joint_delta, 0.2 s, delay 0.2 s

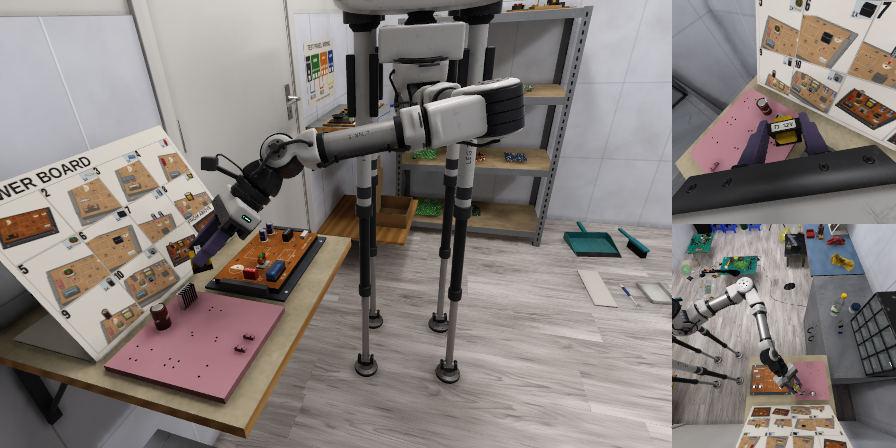R joints -23 99 97 110 123 40 -51, 738 -391 96, 44 -65 -62, -83 -56 -1, 41. Torso joints 634. Base. Camera 1258 -48 437, -87 -16 -47, -15 99 -6

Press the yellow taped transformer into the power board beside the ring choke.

R436549526564299367758490
